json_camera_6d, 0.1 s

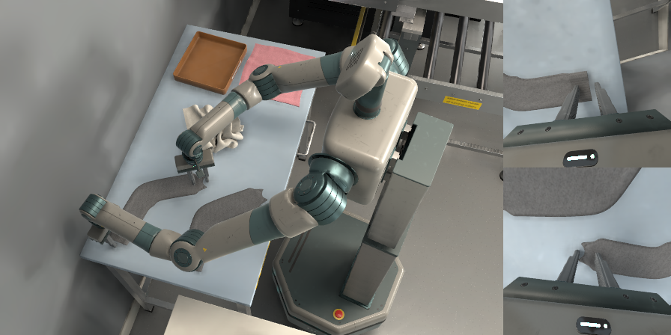R -188 45 1964, 5 47 88, -98 20 -6, 38. L -469 246 1868, 4 47 88, -41 81 -42, 38. Base. Camera 2609, -4 -47 -88
{"right": {"position": [-0.188, 0.045, 1.964], "rotation": [0.207, 0.856, -0.473, -0.977, 0.203, -0.059], "gripper": 0.038}, "left": {"position": [-0.469, 0.246, 1.868], "rotation": [0.911, 0.344, -0.228, -0.411, 0.810, -0.418], "gripper": 0.038}, "base": [0.000, 0.000, 0.000]}

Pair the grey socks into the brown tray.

{"right": {"position": [-0.188, 0.048, 1.971], "rotation": [0.207, 0.857, -0.472, -0.977, 0.202, -0.062], "gripper": 0.038}, "left": {"position": [-0.468, 0.250, 1.874], "rotation": [0.911, 0.346, -0.227, -0.411, 0.809, -0.420], "gripper": 0.038}, "base": [0.000, 0.000, 0.000]}
